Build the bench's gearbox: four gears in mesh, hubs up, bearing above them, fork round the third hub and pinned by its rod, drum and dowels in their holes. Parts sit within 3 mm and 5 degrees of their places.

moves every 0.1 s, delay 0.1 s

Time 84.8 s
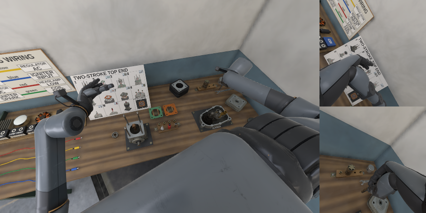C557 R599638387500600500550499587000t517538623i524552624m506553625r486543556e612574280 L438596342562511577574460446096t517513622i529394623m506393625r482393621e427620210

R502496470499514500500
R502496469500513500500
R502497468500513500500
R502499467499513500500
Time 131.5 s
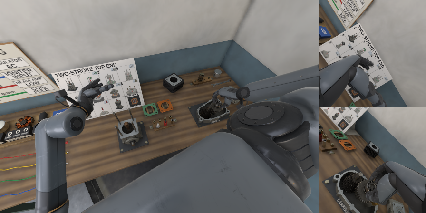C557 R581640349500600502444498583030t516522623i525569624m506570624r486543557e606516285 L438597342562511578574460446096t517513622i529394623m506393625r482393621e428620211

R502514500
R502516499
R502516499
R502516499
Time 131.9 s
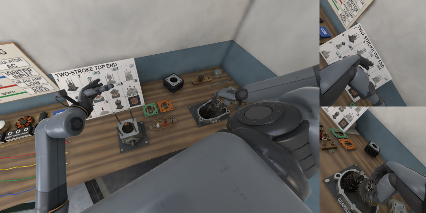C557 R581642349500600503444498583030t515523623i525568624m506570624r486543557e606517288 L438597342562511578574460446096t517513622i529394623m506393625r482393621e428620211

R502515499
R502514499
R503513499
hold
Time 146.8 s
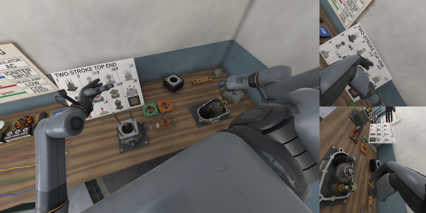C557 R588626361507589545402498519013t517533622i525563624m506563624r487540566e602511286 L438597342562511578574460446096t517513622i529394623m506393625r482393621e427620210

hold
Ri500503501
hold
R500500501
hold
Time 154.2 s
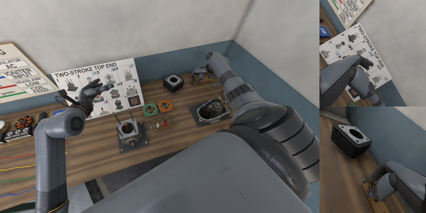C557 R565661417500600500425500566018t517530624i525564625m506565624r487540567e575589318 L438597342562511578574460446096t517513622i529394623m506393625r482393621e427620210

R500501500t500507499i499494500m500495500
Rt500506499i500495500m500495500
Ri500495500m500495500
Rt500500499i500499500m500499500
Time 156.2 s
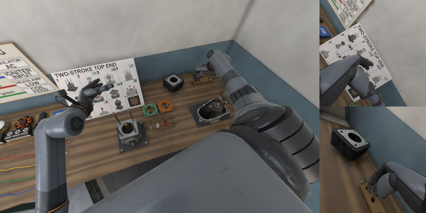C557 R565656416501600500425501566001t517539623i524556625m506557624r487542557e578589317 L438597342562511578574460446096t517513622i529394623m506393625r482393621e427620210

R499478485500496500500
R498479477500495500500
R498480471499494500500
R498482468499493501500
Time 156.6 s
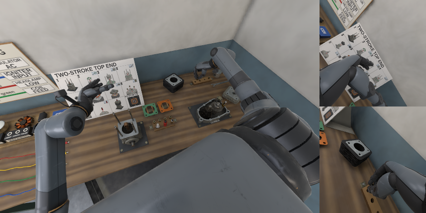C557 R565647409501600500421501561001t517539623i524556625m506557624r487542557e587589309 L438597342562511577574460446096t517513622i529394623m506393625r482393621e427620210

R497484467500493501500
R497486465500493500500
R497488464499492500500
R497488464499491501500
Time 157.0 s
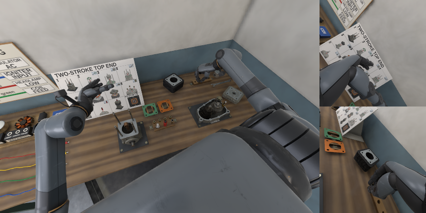C557 R564640394501600501415501553001t517539623i524556625m506557624r487542557e597589297 L438597342562511577574460446096t517513622i529394623m506393625r482393621e427620210

R498489464499491501500
R498491463499491500500
R497492462499490500500e513494474
R497493462499490501500e512494474
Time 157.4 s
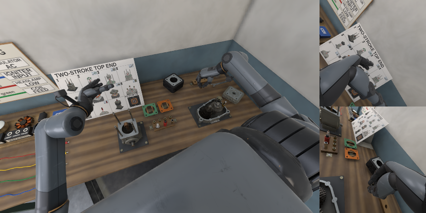C557 R563635378501600500409501541001t517539623i524556625m506557624r487542557e604588286 L438597342562511577574460446096t517513622i529394623m506393625r482393621e427620210

R497495462499491501500
R497497462499491500500
R498498462499491500500
R498500462499491501500
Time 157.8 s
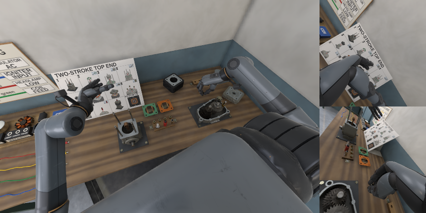C557 R562633361501600500404501527001t517539623i524556625m506557624r487542557e608586274 L438597342562511577574460446096t517513622i529394623m506393625r482393621e427620210

R497503462500491501500
R497507464500492500500
R498511466499493500500
R498517468499493500500
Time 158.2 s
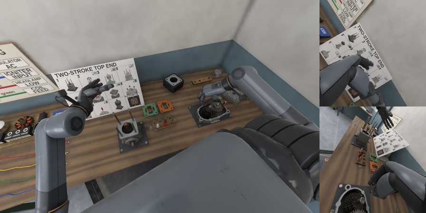C557 R561635345501600501401501515001t517539623i524556625m506557624r487542557e610585261 L438597342562511578574460446096t517513622i529394623m506393625r482393621e427620210

R498523472499493500500
R499525481500494500500
R499525488500496500500
R500520495499497500500
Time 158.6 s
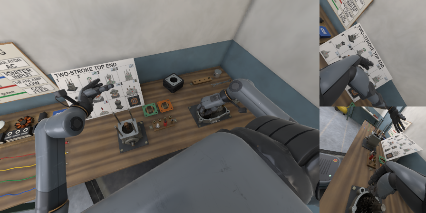C557 R560645335501600501400501506001t517539623i524556625m506557624r487542557e609585253 L438597342562511578574460446096t517513622i529394623m506393625r482393621e427620210

R500514498
R500508500
R500503500
R500501500
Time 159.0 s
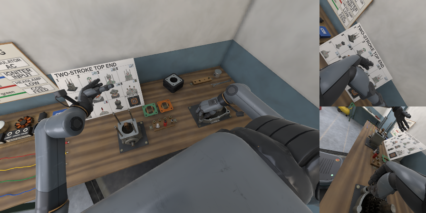C557 R560650333501600499400501504001t517539623i524556625m506557624r487542557e608587253 L438597342562511578574460446096t517513622i529394623m506393625r482393621e427620210

hold
hold
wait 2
R501500500502500502500
R502501500503500504500
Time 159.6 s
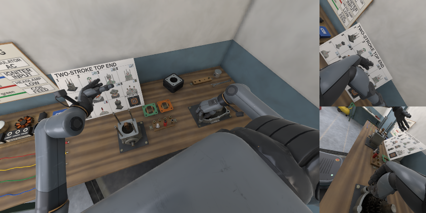C557 R560650334500600500400500504001t517539623i524556625m506557624r487542557e608587253 L438597342562511578574460446096t517513622i529394623m506393625r482393621e427620210

R502502499502500504500
R501503499502500503500
R501505500
R500507500
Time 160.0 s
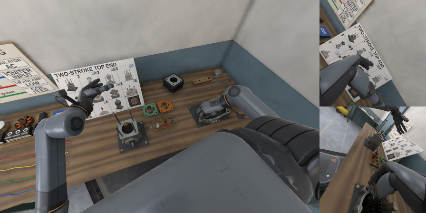C557 R561651334495600504400495504001t517539623i524556625m506557624r487542557e607588250 L438597342562511578574460446096t517513622i529394623m506393625r482393621e427620210

R500508500
R500506500
R500505500
hold
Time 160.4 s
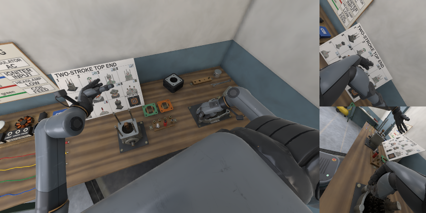C557 R561653334495600504400495504001t517539623i524555624m506557624r487542557e607589251 L438597342562511578574460446096t517513622i529394623m506393625r482393621e427620210

R500504500
hold
hold
Rt505528487i499485493m500487493
Rt508543473i498476487m500479487
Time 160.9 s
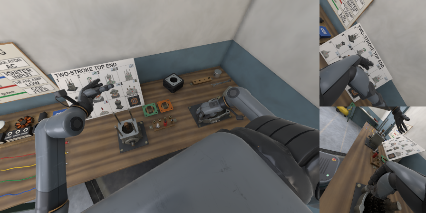C557 R561654334495600504400495504001t517539623i524555624m506557624r487542557e607589251 L438597342562511578574460446096t517513622i529394623m506393625r482393621e427620210

R501507500t509547467i498474485m500476485
R502510500m500475484
R503511500t510543469m500472483
R503514501t510543468m500473484r500501499
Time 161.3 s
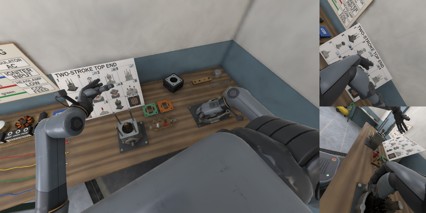C557 R562655334495600504400495504000t516545620i524548621m506560625r487542557e607589251 L438597342562511578574460446096t517513622i529394623m506393625r482393621e428620211

R502515500t510540470i499482489
R502516499
R499513497t512536473i499491495
R498514496m500479488
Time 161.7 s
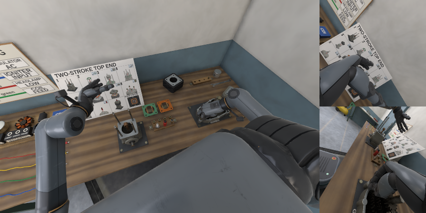C557 R563657335495600505400495504000t513550618i523539617m506554621r486543556e606590251 L438597342562511578574460446096t517513622i529394623m506393625r482393621e427620210

hold
L500501502
hold
hold
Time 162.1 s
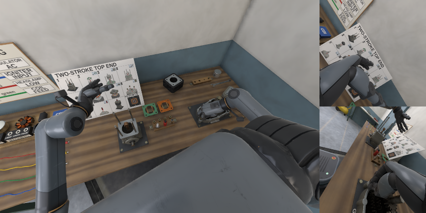C557 R563657335495600506400495504000t513550618i523539618m506554621r486543556e606590251 L438597342562511578574460446096t517513622i529394623m506393625r482393621e427620211

L500500503
hold
R497513497
R495509497
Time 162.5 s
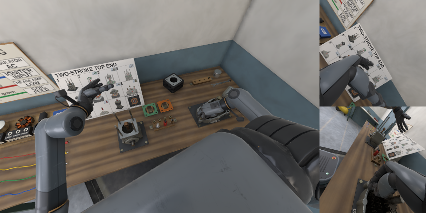C557 R563656335495600506400495504000t513550618i523539618m506554621r486543556e606590251 L438597342562511578574460446096t517513622i529394623m506393625r482393621e427620211

R493505497t509528482i499492495m500483491 L500501502
R492503497t503510495i500497498m500494497
R491501497t500499500i500501500m500500499
R491500497t500499500i500502500m500501500
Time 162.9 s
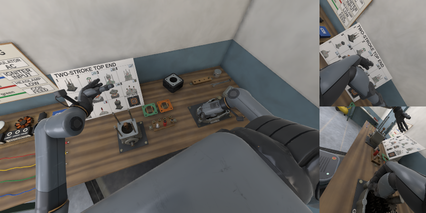C557 R562656334495600505400495504000t513549618i523539617m506554622r486543556e605589250 L438597342562511578574460446096t517513622i529394623m506393625r482393621e427620210

R492499498i500502501
R493489500t502501499i500504502m500502500
R493480501t502498500i501509503m500506501
R496484501t504488502i502519505m500511501r500498504
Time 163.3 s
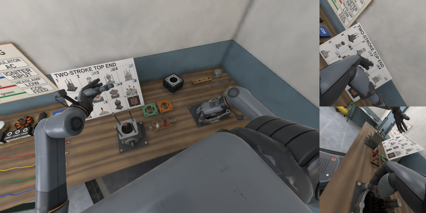C557 R561653334495600504400495504000t511546618i523540617m506556622r486543556e606589250 L438597342562511578574460446096t517513622i529394623m506393625r482393621e427620210

R499493501t504484504i502521506m500509502r500497506
R500498501t504483505i502520507m500505502r500498507
R501500500t503489503r500499506
Rt502495502i500505502r500500504
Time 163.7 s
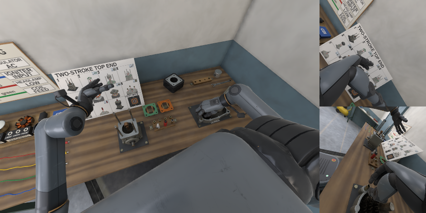C557 R560650335495600504400495504015t515532622i525562624m506566624r487540563e607588251 L438597342562511578574460446096t517513622i529394623m506393625r482393621e427620210

Ri500502500r500500503 L500500500
hold
Rm500499500 L500500500
R500500501i500501500
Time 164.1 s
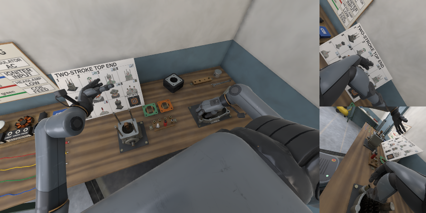C557 R561650335495600504400495504020t517528623i525564624m506566625r487540567e607588251 L438597342562511578574460446096t517513622i529394623m506393625r482393621e428620210

hold
Rt500502500i500498500m500497500
Rt500504500i500496500m500495500
Rm500495500
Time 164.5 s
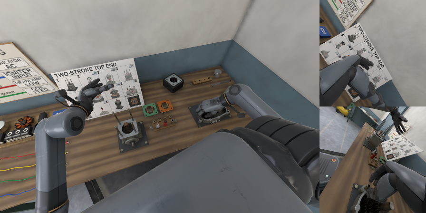C557 R561650335495600503400495504018t517529623i525564624m506563625r487540567e607588251 L438597342562511578574460446096t517513622i529394623m506393625r482393621e427620210

Rt500504500i500496500m500495500
Rt500503500i500496500m500495500
Rt500503500i500496500m500495500
Rt500503500i500496500m500495500
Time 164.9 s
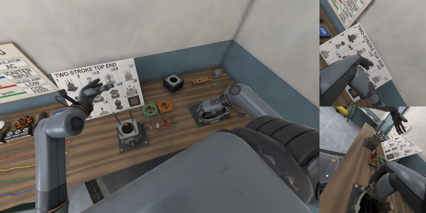C557 R561650335495600504400495504008t517534623i525559624m506557625r487540567e607588251 L438597342562511578574460446096t517513622i529394623m506393625r482393621e427620210

Rt500504500i500495500m500495500
Rt500504500i500495500
Rt500504500i500495500
Rt500504500
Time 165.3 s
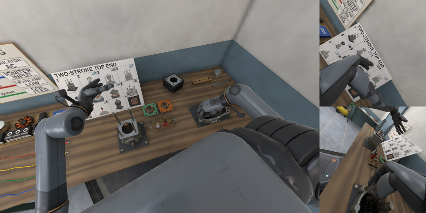C557 R561650335495600504400495504000t517538623i524553625m506552625r487540567e607588251 L438597342562511578574460446096t517513622i529394623m506393625r482393621e427620210

Rt500504500
R499500499t502512496i499493497m500494497r500500499
R499501498t504530485i499483492m500485491r500500497
R498503497t504525488i499486494m500488493
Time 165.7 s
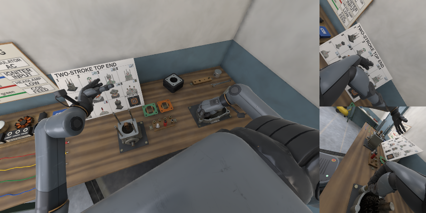C557 R560650334495600504400495504000t517542623i524551625m506549624r487540566e607588251 L438597342562511578574460446096t517513622i529394623m506393625r482393621e427620210

R499504498t503516493i499490496m500494496r500500497
R501505499t501506497i500495498m500498499r500500497
R502507500t500499500i500499500m500502501r500500497
R503511499t503518492i499488495m500492496r500500497
